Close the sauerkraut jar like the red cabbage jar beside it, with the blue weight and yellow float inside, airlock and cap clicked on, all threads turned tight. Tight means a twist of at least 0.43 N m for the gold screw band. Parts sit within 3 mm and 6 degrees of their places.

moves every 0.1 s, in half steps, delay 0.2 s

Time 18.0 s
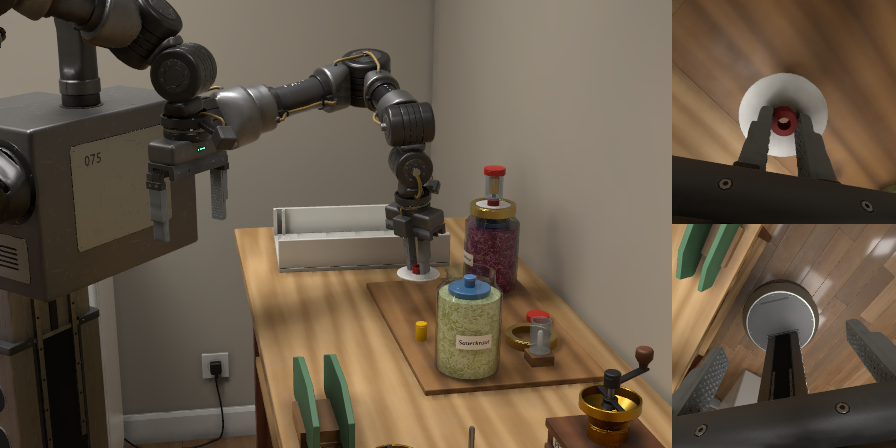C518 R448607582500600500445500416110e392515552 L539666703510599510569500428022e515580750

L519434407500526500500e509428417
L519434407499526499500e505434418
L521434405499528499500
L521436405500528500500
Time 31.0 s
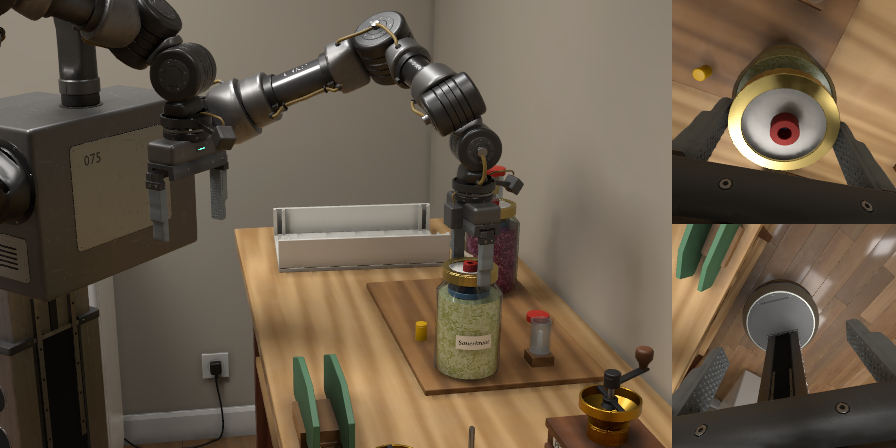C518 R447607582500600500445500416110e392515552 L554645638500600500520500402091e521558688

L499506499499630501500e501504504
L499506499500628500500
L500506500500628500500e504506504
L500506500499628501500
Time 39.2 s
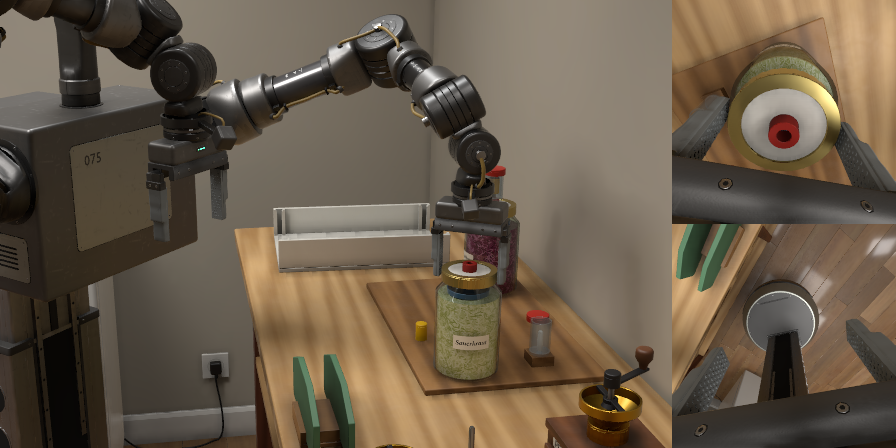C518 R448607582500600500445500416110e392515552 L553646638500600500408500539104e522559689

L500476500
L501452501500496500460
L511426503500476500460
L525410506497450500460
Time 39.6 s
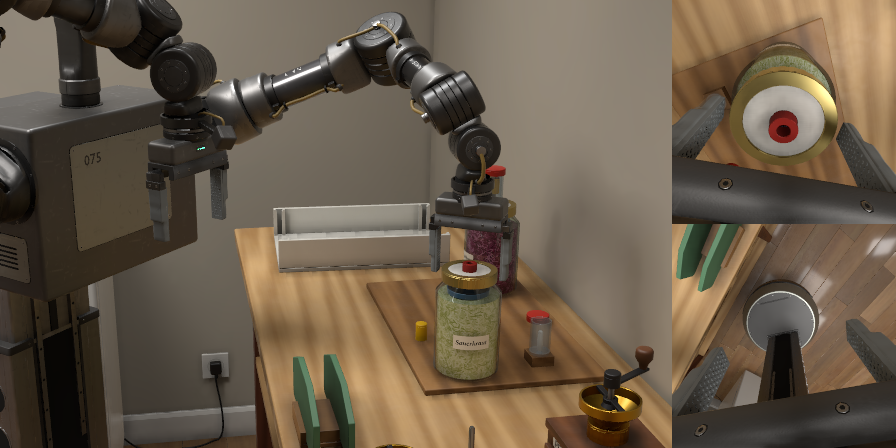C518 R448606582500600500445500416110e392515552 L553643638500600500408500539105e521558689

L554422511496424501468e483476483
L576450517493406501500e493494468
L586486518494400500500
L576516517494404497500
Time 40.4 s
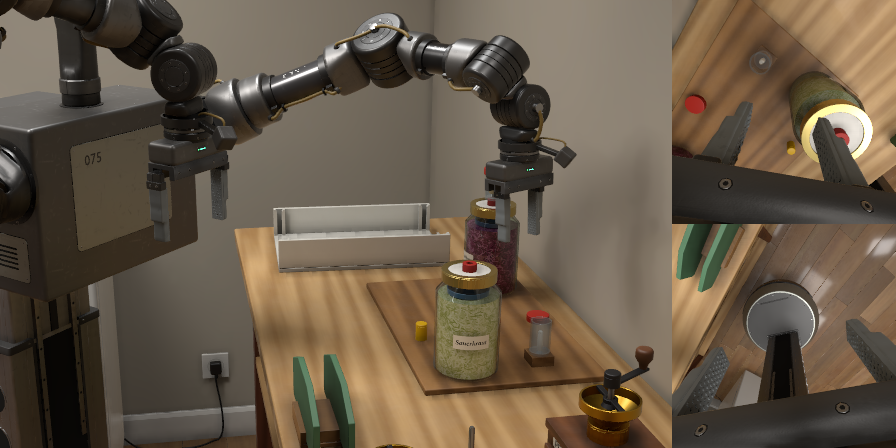C518 R448606582500600500445500416110e392515552 L575632643504600495424500435058e520558683

L527600504499396493500
L523604503499406493500
L516590501500432494500
L510568501499460496500
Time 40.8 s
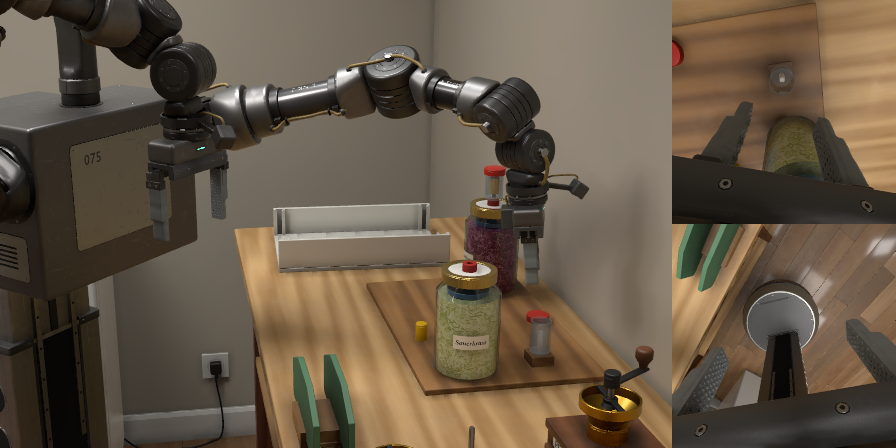C518 R448606583500600500445500416110e392515552 L581650644512599499486500401058e525572683

L506534500499484499500
hold
hold
hold
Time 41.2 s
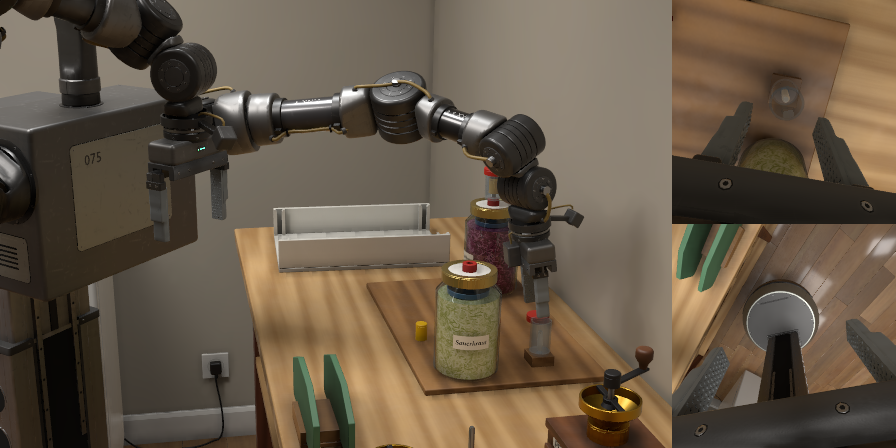C518 R448607582500600500445500416110e392515552 L584662644514599502513500401058e527582681

hold
L501518499
L504538499
L507554499
L510556499
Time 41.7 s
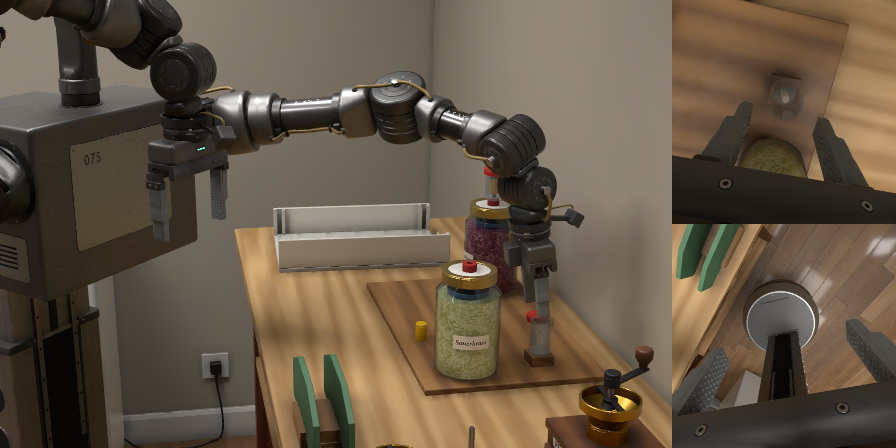C518 R447606582500600500445500416110e392515552 L584663644514599501512500401058e527583680

L508550500
L504536501
L503516500
L500506500
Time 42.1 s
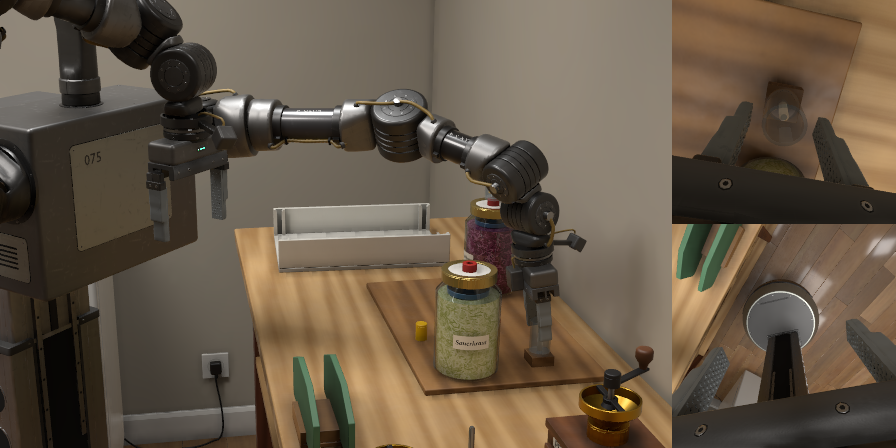C518 R448607582500600500445500416110e392515552 L585674644513599502512500401058e527591677

hold
L500500500501500499467
L500498500
hold
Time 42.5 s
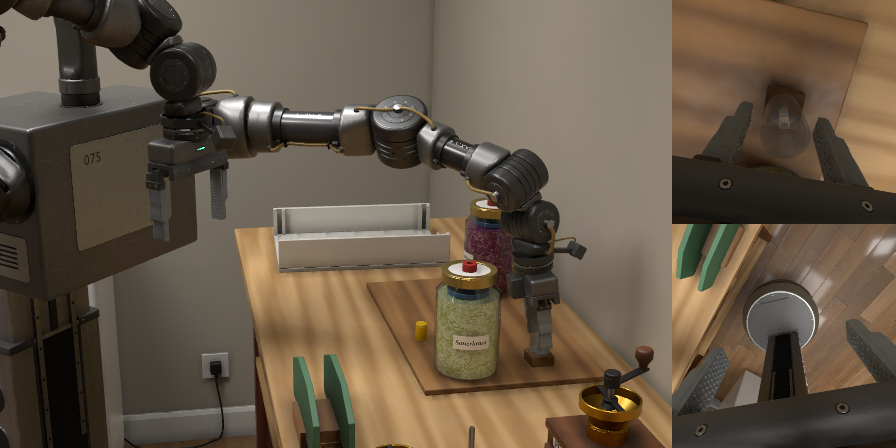C518 R447606582500600500445500416110e392515552 L585677644514599502512500401058e527593677

hold
hold
hold
L500496500
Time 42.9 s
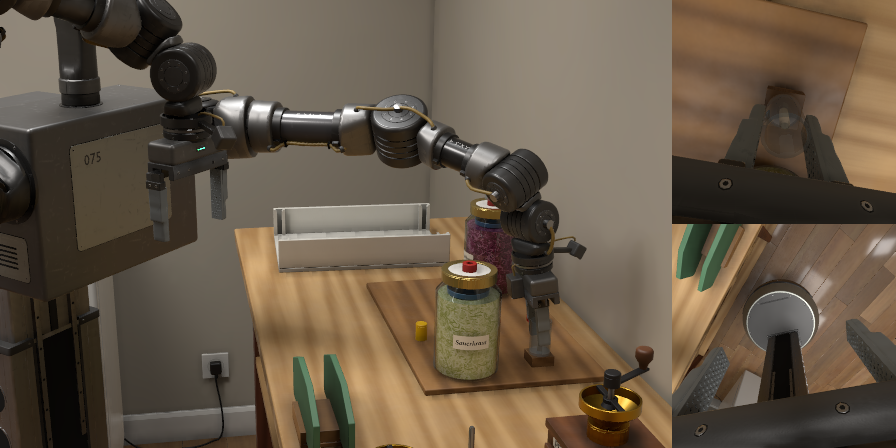C518 R448607582500600500445500416110e392515552 L585676644514599502512500401035e527592677

L500480500
L497458500
L493432499
L487412499
L482400499
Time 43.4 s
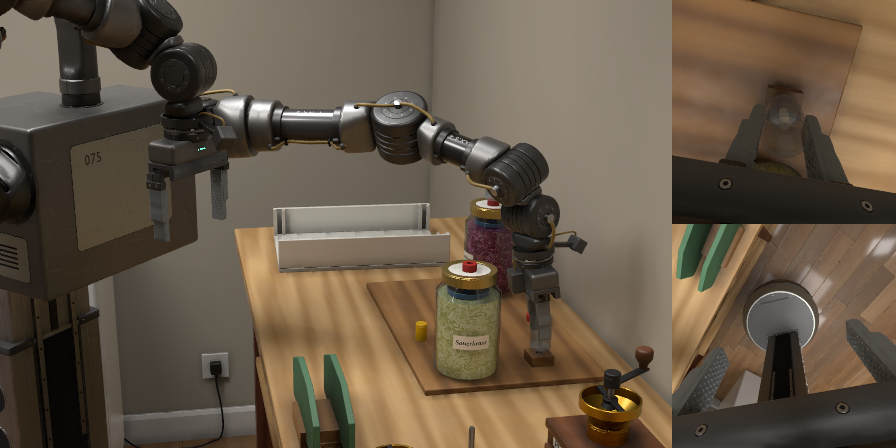C518 R448607582500600500445500416110e392515552 L585673644514599502512500401035e527590677

L480394497e487420513
L477396497e483418509
L475396497e477416506
L470398496e473418504
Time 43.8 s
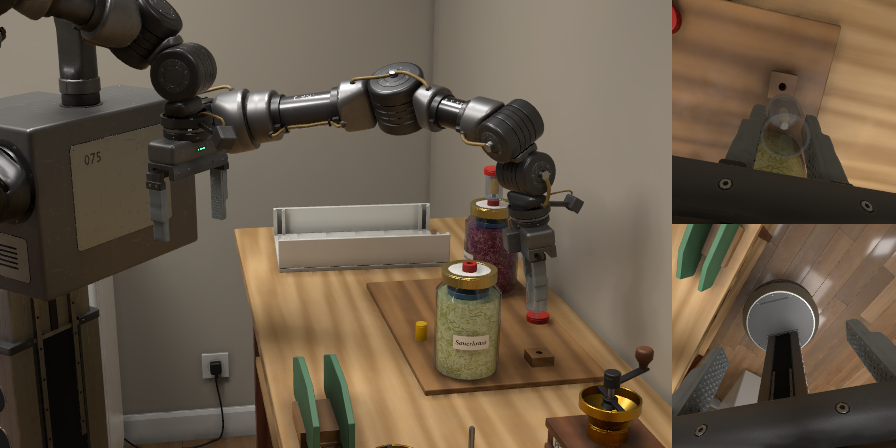C518 R448607582500600500445500416110e392515552 L582653643514599502512500401035e526576681

L466398495e469420503
L458404492e466424506
L446412489e465426513
L433444488e470436524
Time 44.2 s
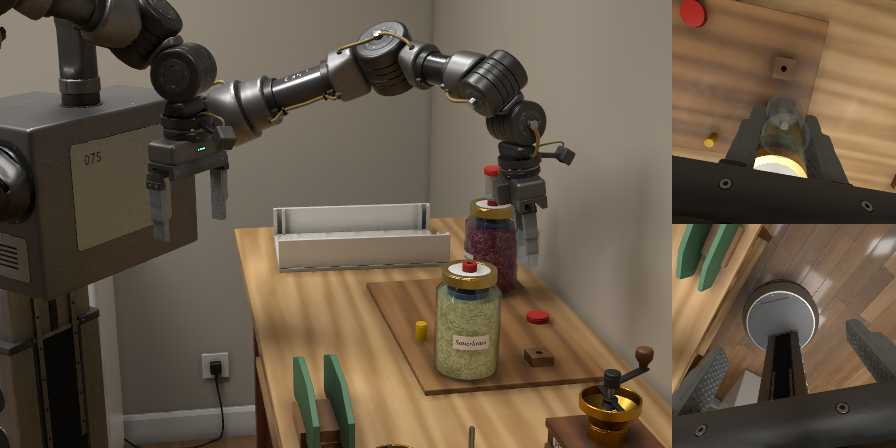C518 R448607582500600500445500416110e392515552 L577633643514599502512500401035e521560682

L425478488e479454533
L422508488
L428522488
L452532489
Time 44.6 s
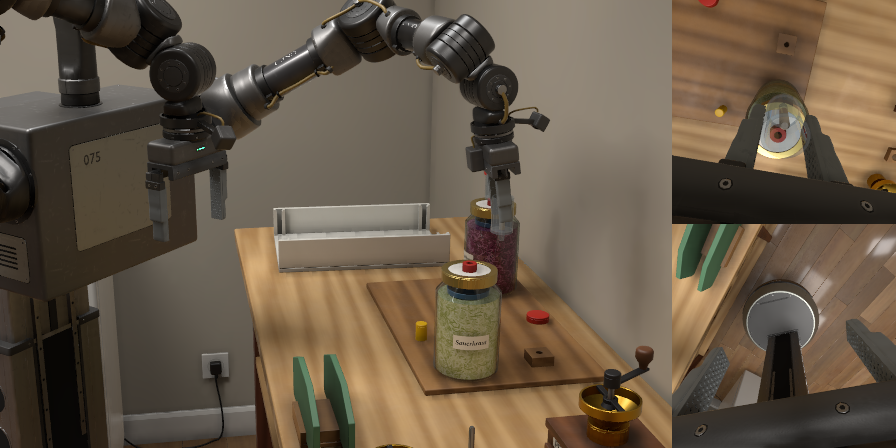C518 R447606582500600500445500416110e392515552 L564620640515599502512500401035e515547686

L476534493
L492522497499500501500
L499508499
hold
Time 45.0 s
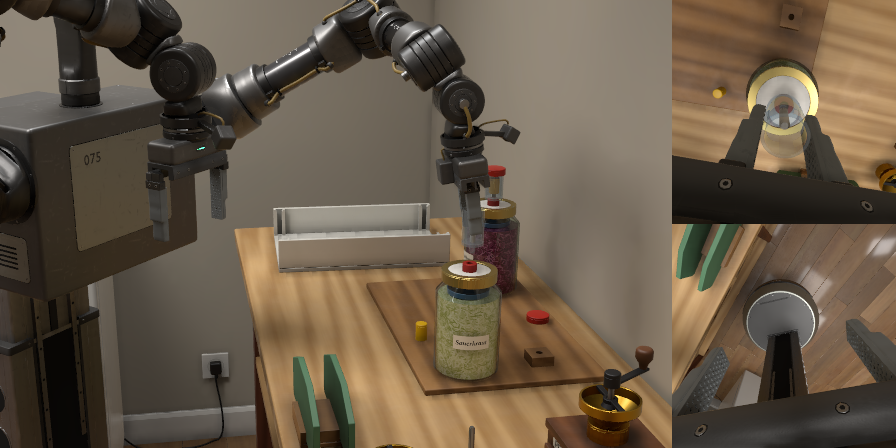C518 R447606582500600500445500416110e392515552 L554626638514599502512501401035e516547690

hold
hold
L499506499
L497514497
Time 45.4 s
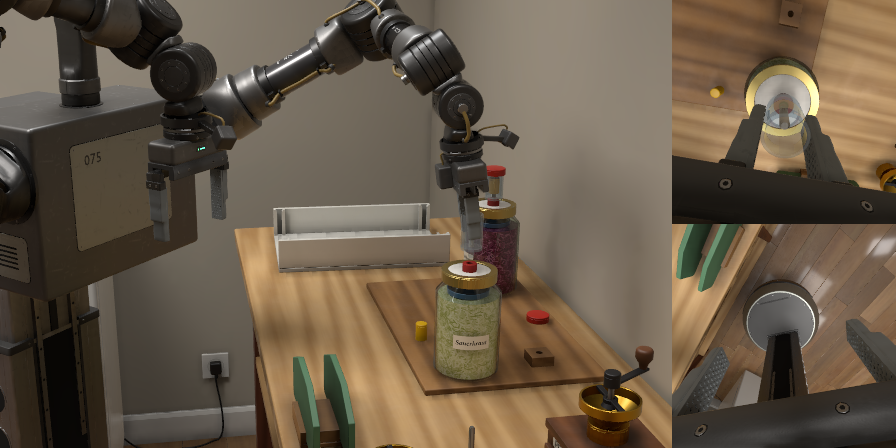C518 R448606582500600500445500416110e392515552 L553627638514599502512500401035e516548691

L497520497
L499518499
L500516500
L500516500
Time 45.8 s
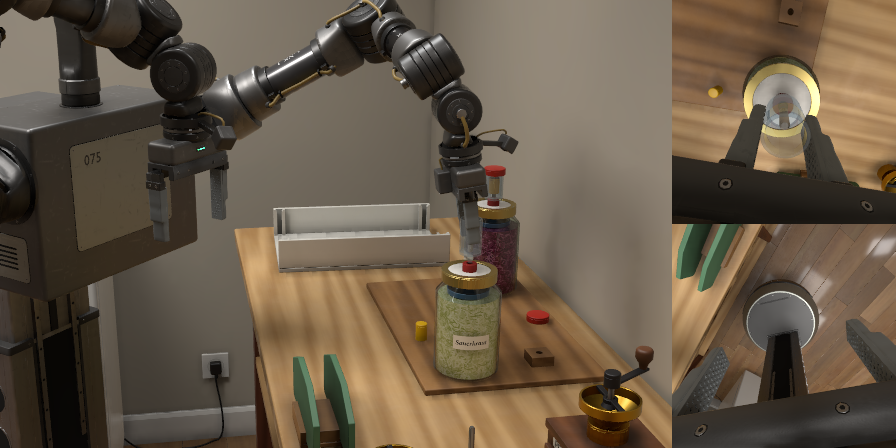C518 R448607582500600500445500416110e392515552 L553629637514599502512500401035e517549691

L499520501
L500520500
L500524500
L500532500
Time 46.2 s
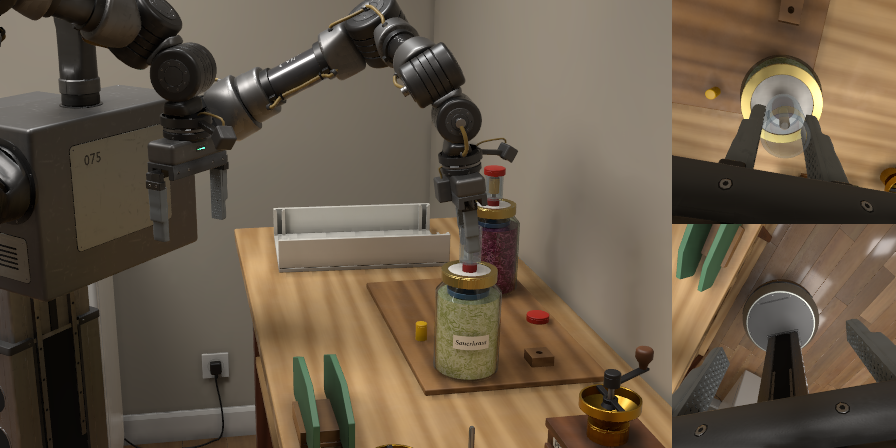C518 R447606582500600500445500416110e392515552 L553633637514599502512500401035e518551691

L501532501
hold
hold
hold
L500522500
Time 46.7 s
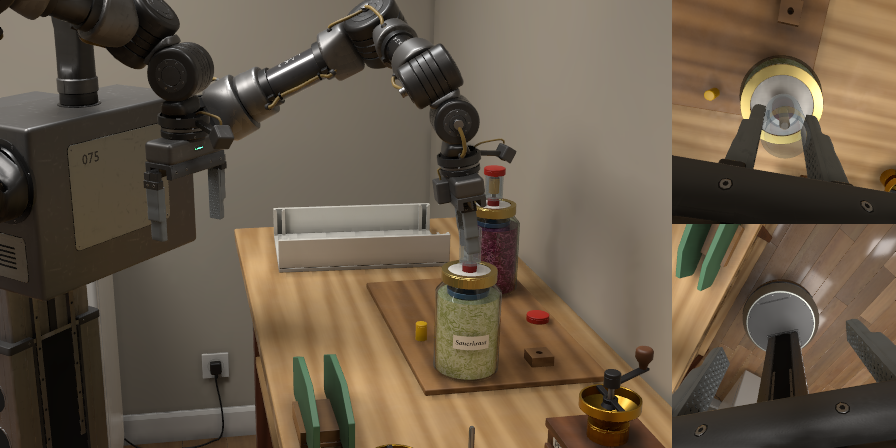C518 R447606583500600500445500416110e392515552 L553633638515599501512499401035e518552691

L500514500
L500504500
L500498500
L499496501
hold
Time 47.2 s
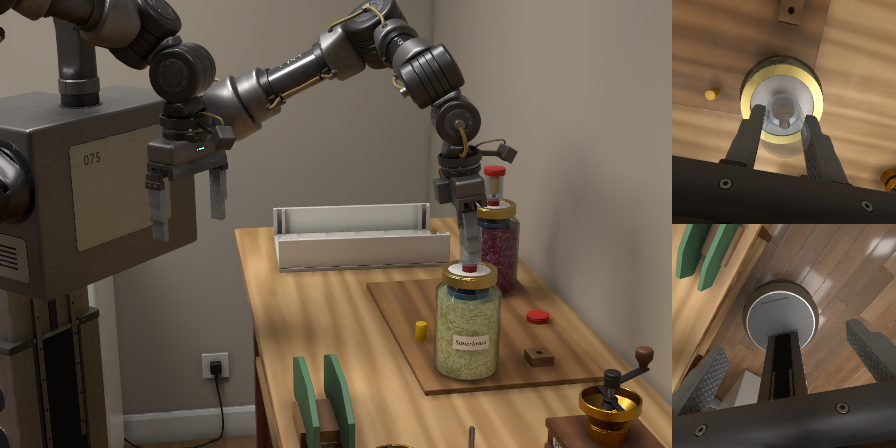C518 R447607582500600500445500416110e392515552 L553633637514599502512500401035e518551691

hold
L499496499500500500517
hold
hold
L499498501
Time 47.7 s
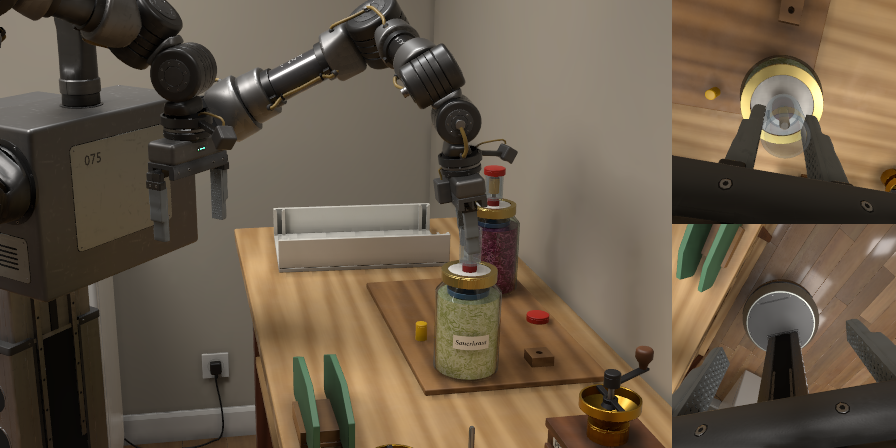C518 R448606582500600500445500416110e392515552 L553633637514599502512500401036e518551691

L500496500
L500478500
L499456501500500500490e483472497
L493432504500502503500e472454500
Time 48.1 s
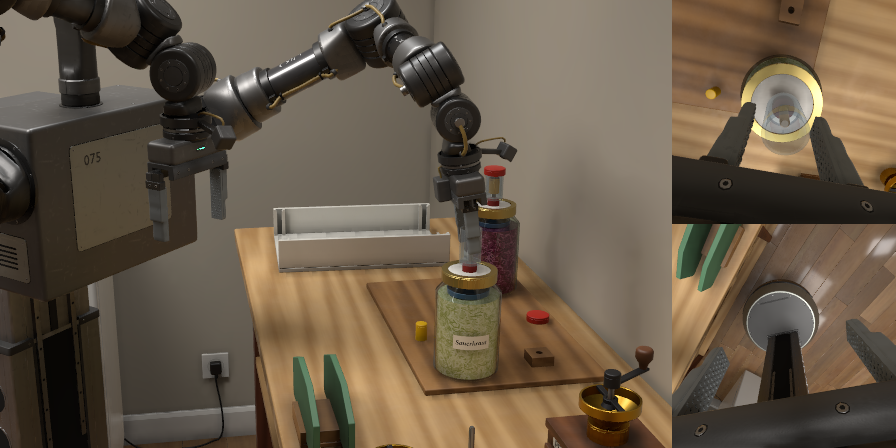C518 R447606582500600500445500416110e392515552 L553632637514599502512500401052e518551691

L486424514500504503500e463442509
L473440541500508503500e471450544
L461474571500512503500
L457508592500514506500
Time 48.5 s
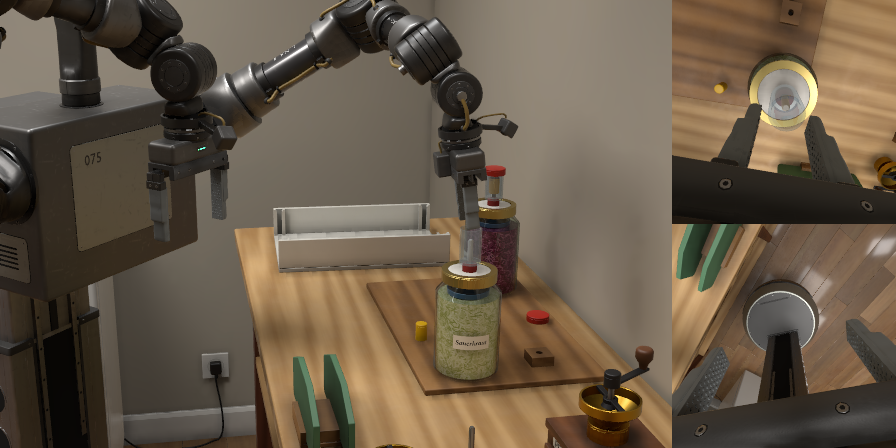C518 R448606582500600500445500416110e392515552 L552620638513599501511500401042e513543691

L457532598499516507500
L464562585500518508500
L471582567501520507500
L478600548503522508500
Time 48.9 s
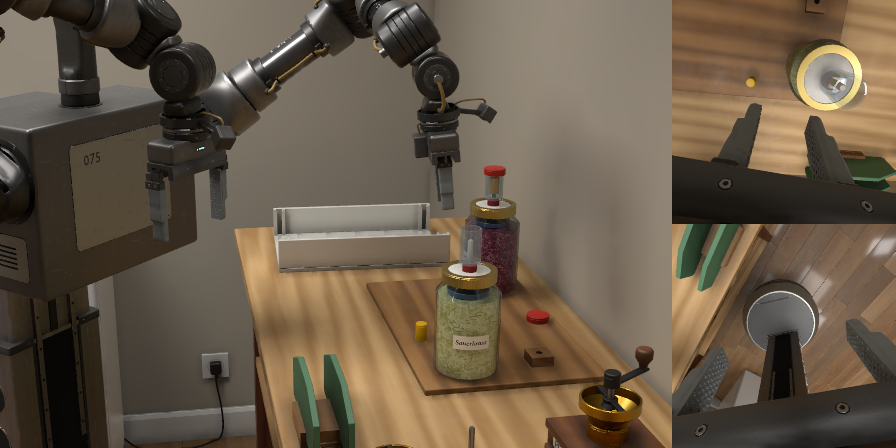C518 R447606583500600500445500416110e392515552 L543620655510599500502500400042e512541711

L483606534501520507500
L489614523501520507500
L493614516501518507500
L494614511501516507500e535584498
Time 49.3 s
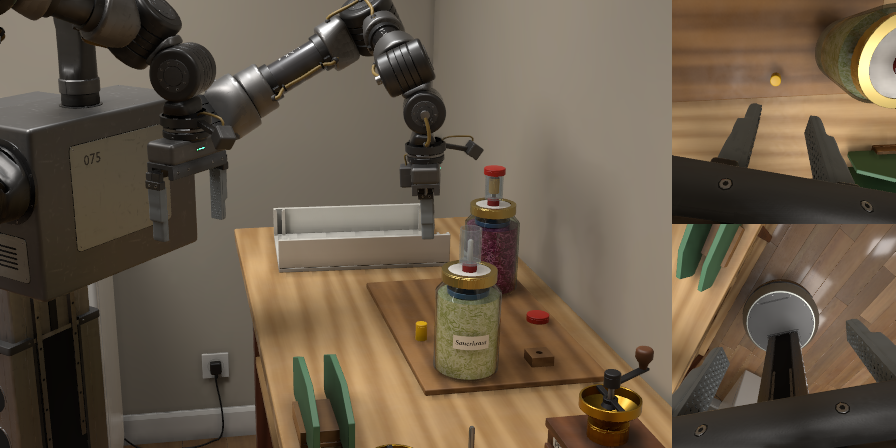C518 R447606582500600500445500416110e392515552 L538639666505600500487500401042e516552722

L496608507500512506500e531584500
L497588503500508503500e523568497
L500564500500506500500e516550496
L500534500
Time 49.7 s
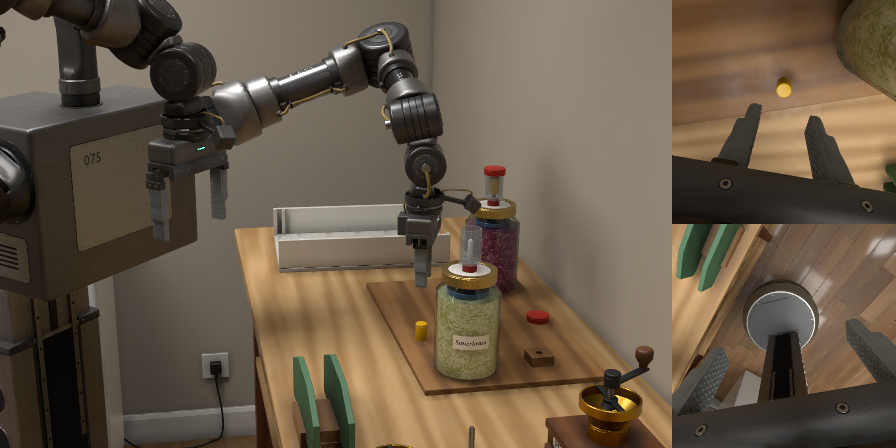C518 R448607582500600500445500416110e392515552 L537662669500600500476500403042e523568723

hold
hold
hold
L500500500
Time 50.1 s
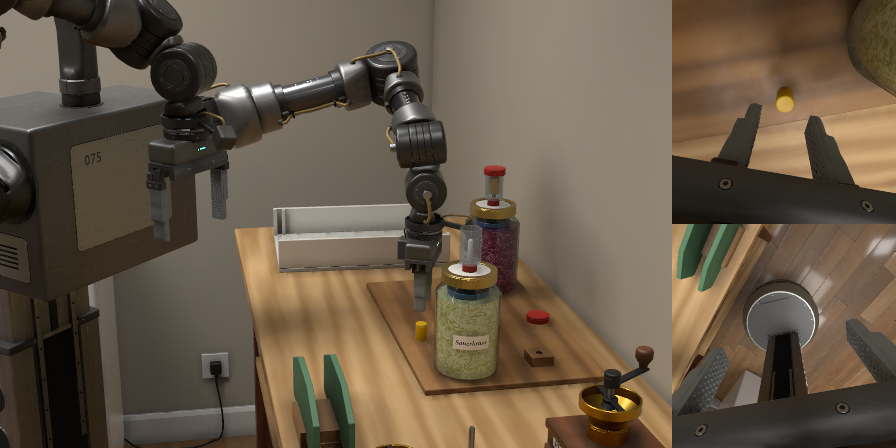C518 R448606582500600500445500416110e392515552 L537671669500600500473500404042e525574722

L500508500
L499520499
L499532499
L499538499
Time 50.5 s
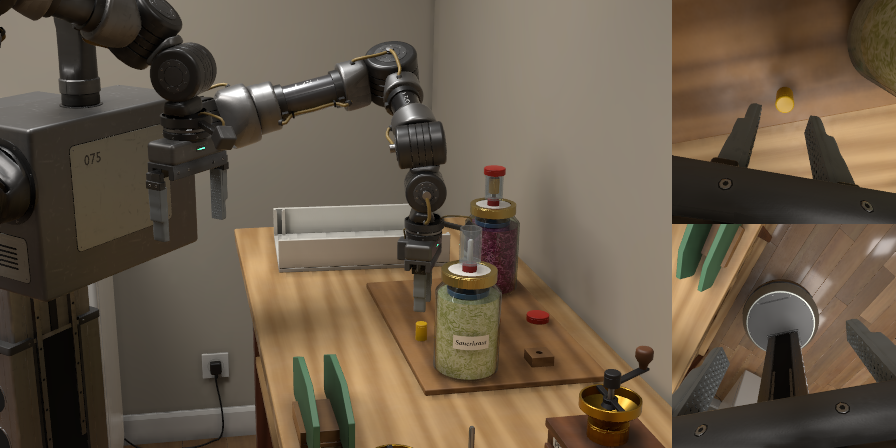C518 R447607582500600500445500416110e392515552 L537671669500600500473500404042e525575722

L500536500e507536499
L500530500e506534503
L501520501e503522503
Le501510501
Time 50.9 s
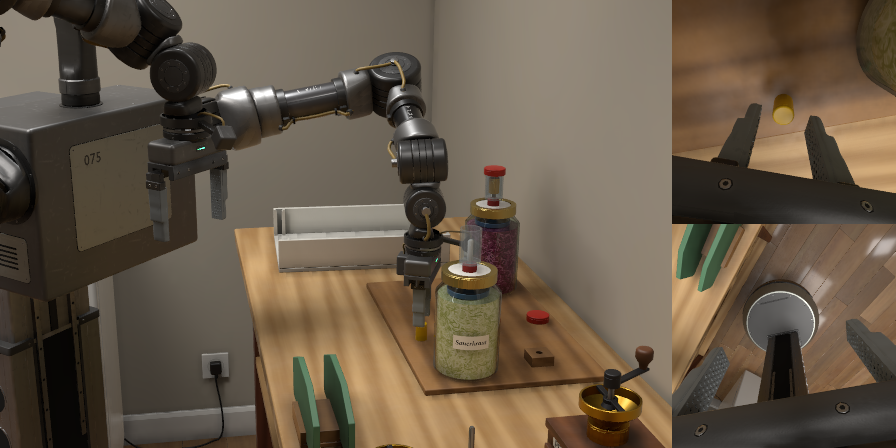C518 R448606582500600500445500416110e392515552 L537679668500600500473500404042e526580721

hold
L499500499
L499500499500500500475
hold
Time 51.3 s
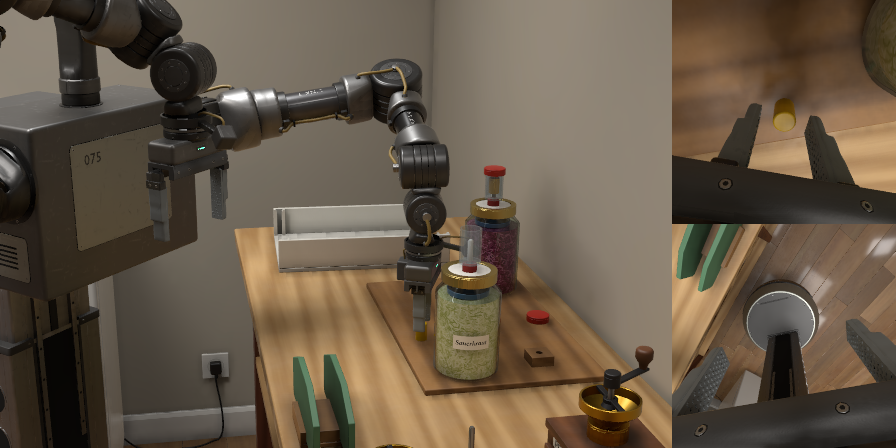C518 R448606582500600500445500416110e392515552 L537680669500600500473500404042e527583721

hold
hold
hold
L500500500
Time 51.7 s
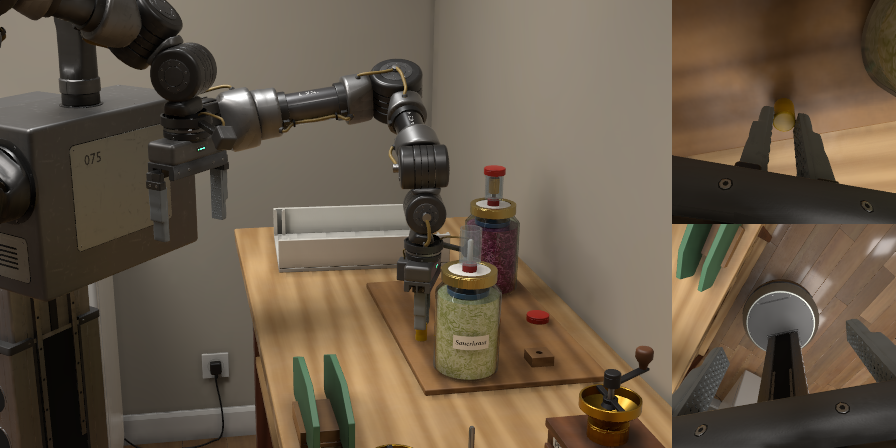C518 R448607582500600500445500416110e392515552 L537680668500600500473500404020e527583721

L500490500
L500470500500502500500
L500442497500506500500
L501414496500512500500
L503398492500518500500
L506392486500524500500e483434497
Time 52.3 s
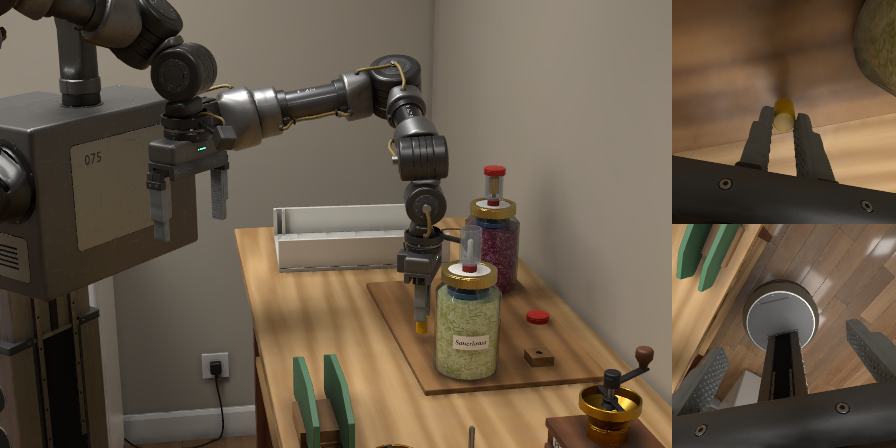C518 R448607582500600500445500416110e392515552 L537675668500600500471500404020e526580722

L508394480501526501500e480422483
L513394476501528501500e477418475
L517394469500528500500e476420468
L518398465500530500500e471418458
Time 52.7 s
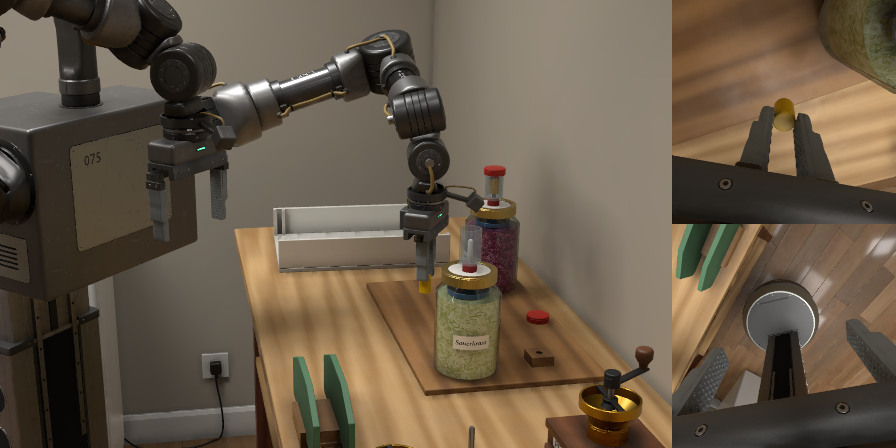C518 R447607583500600500445500416110e392515552 L538654666500600500457500410020e523567722

L522400457500530500500e469422446
L525404452500530500500e470434439
L527408448500530500500e471444432
L528412443500528500500e464438420
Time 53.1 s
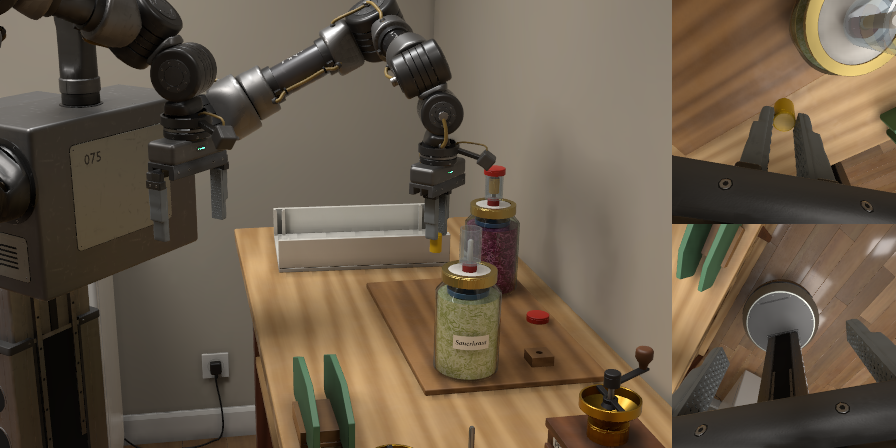C518 R448607583500600500445500416110e392515552 L542633659500600500439500421020e517550714

L531418440501526499500e460444410
L531426438501522499500e461460400
L528452443500518500500
L522490455500514500500
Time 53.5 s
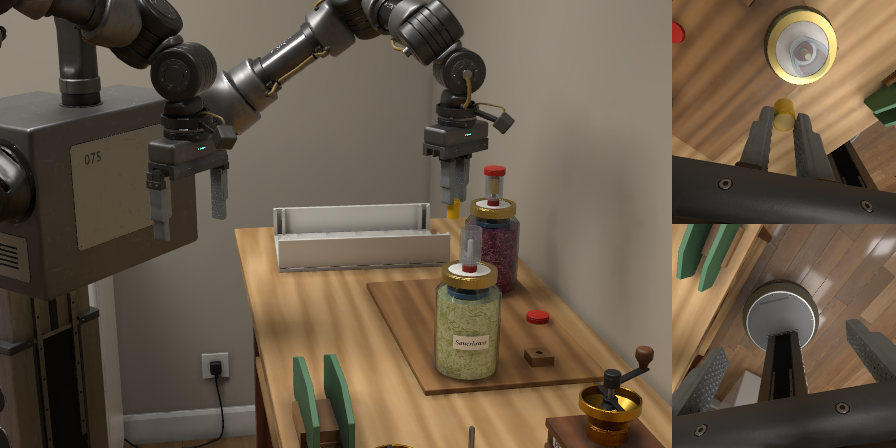C518 R448606582500600500445500416110e392515552 L548614648500600500425500434020e510538698

L518524470500510500500
L510542487
L503538497499502499500
L499520501
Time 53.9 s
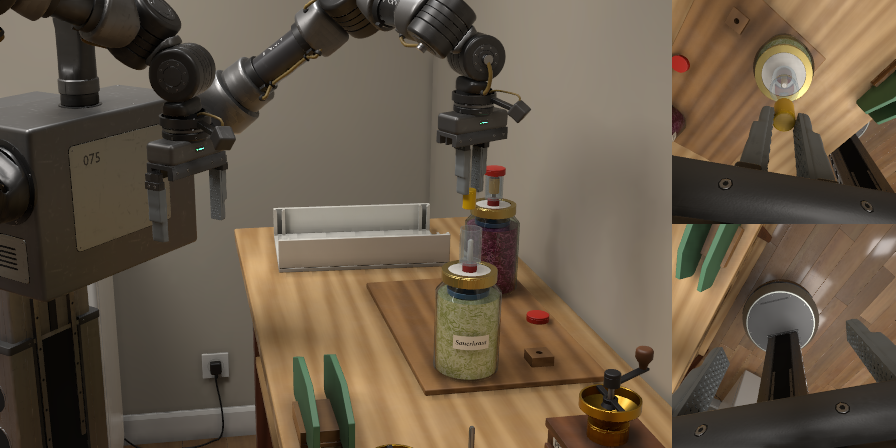C518 R447607582500600500445500416110e392515552 L553610638500600501418500443020e508538683

hold
L499500499
hold
hold
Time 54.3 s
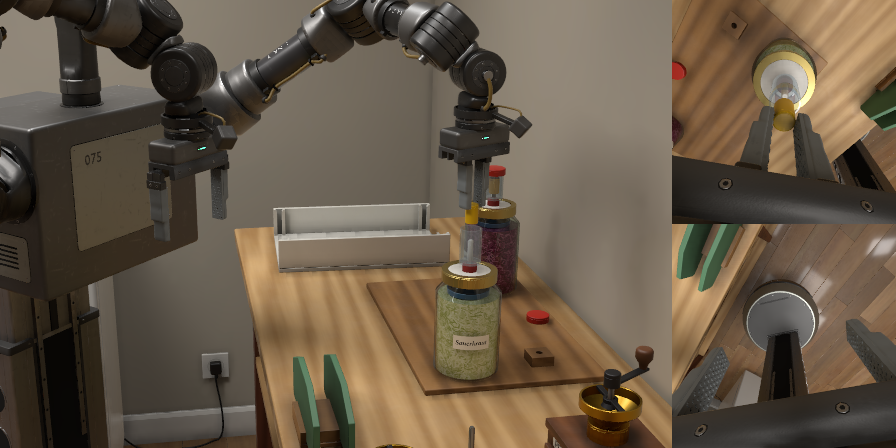C518 R448606583500600500445500416110e392515552 L553615638500600500418500443020e510540685

hold
L500500503
L500500503
hold
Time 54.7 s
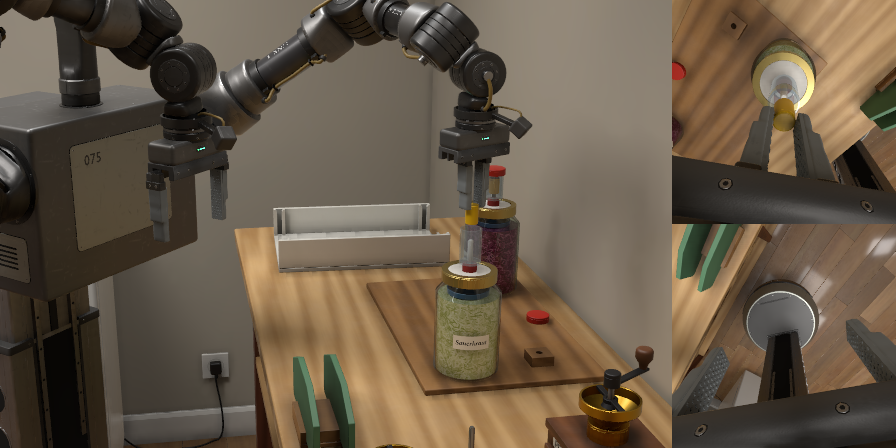C518 R448607582500600500445500416110e392515552 L553615637500600500418500443020e510540685

hold
hold
L500512500
L499522499
L499532499
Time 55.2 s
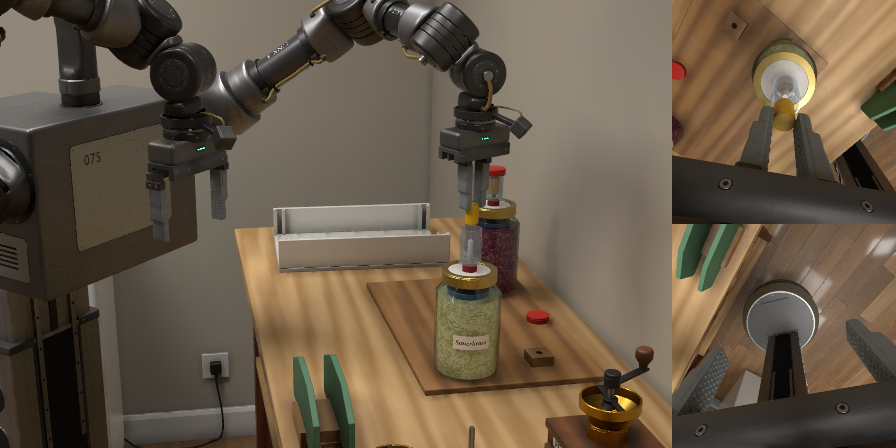C518 R448607582500600500445500416110e392515552 L553615638500600500418500443020e510540685

L501532499
L501530501
L500522500
hold
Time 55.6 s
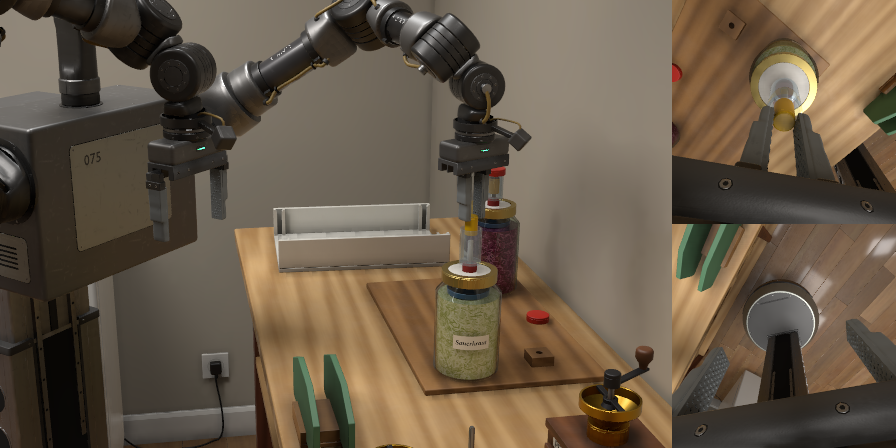C518 R447607582500600500445500416110e392515552 L553620638500600500418500443020e512543686

L499504499
L500500500
hold
hold
